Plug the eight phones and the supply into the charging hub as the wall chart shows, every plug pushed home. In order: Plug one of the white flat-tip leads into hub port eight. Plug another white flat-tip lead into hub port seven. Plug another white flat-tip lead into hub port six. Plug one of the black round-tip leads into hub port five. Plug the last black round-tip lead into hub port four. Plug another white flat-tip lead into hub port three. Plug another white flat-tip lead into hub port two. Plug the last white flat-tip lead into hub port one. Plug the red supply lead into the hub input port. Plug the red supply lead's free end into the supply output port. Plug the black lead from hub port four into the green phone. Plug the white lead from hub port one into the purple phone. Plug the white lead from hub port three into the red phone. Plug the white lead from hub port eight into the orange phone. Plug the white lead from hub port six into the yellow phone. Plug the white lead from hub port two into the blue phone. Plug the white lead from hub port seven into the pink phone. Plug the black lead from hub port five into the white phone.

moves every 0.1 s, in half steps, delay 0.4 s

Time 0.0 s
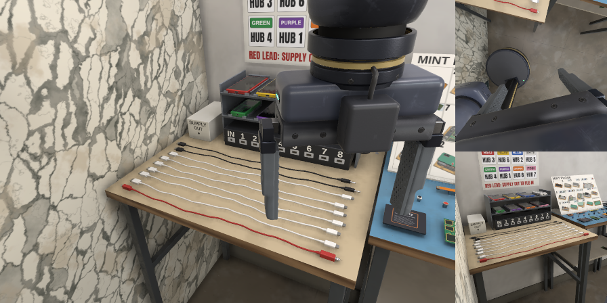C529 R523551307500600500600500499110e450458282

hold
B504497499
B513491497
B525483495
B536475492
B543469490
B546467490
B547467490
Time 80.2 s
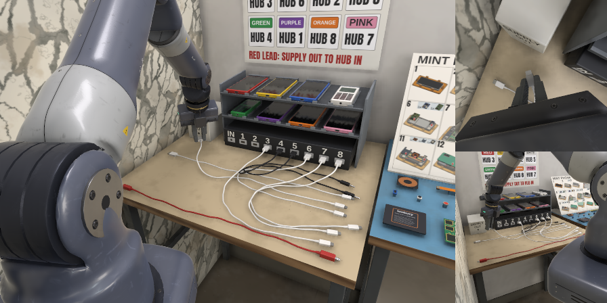C529 R473608463494595530598500519015e467495384

R561504466500536500500
R562504463500536500500
R560502463498534499500
R560504463498534499500
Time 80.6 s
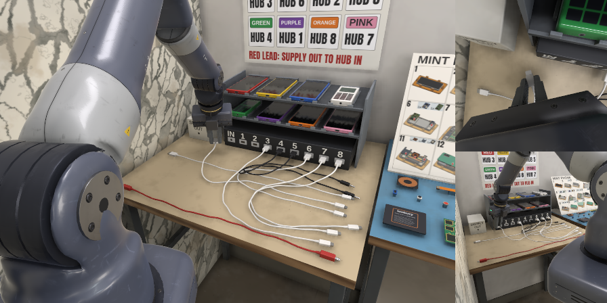C529 R486609458502595531600500492015e472493381

R557506469500534500500
R547508488501524498500
R532510508501512498500
R519506512
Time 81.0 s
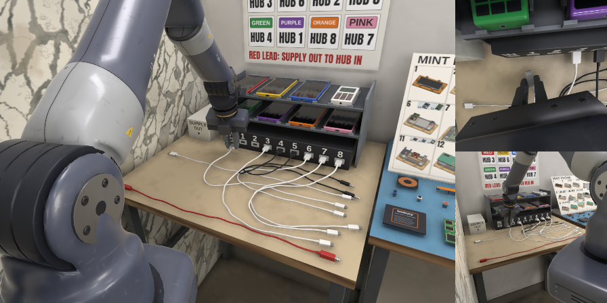C529 R497610451509595529595500469015e476492379

R511500510500502500500
R503498506
R501498503
R500498500
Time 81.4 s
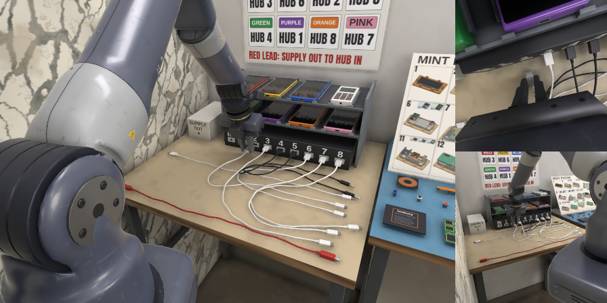C529 R508612449515595527588500452015e480494379

R500498500
hold
hold
R504498505
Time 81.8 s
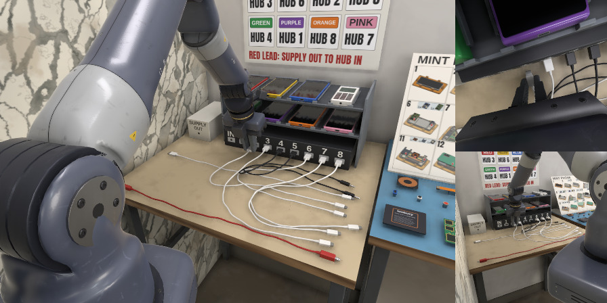C529 R509612451515595527587500451015e481496380

R506498510
R506498510
R505498507
R505498507
R506498510
R506498510
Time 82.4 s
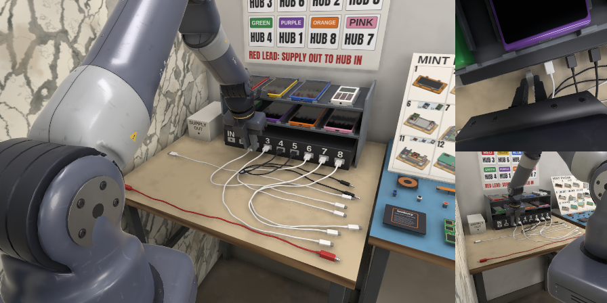C529 R510612452515595527587500451015e481496381

R507498513
R509498514
R510498516
hold
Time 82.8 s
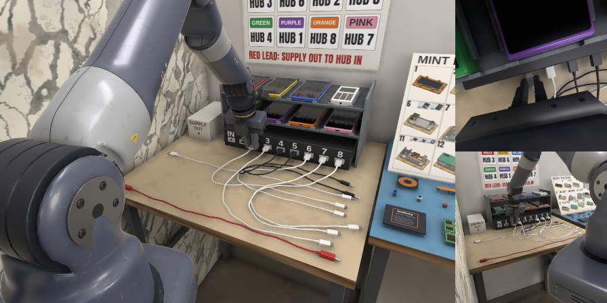C529 R511612454515595526587500451015e481498381

hold
R503498504
R499498497
hold
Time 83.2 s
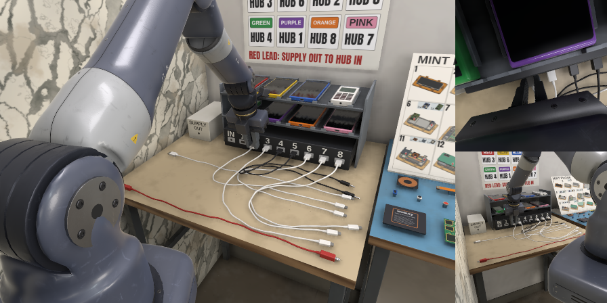C529 R511612455514596525587500451015e482499382

R499498497
hold
hold
hold
